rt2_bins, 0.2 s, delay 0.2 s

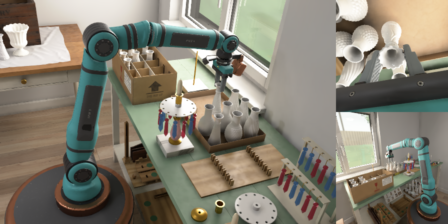R 718 -123 191, 0 0 -100, 18 98 0, 41. Base. Camera -269 -1169 962, 47 69 -55, 85 -53 6

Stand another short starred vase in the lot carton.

0 111 157 156 128 128 128 183 128 128 128
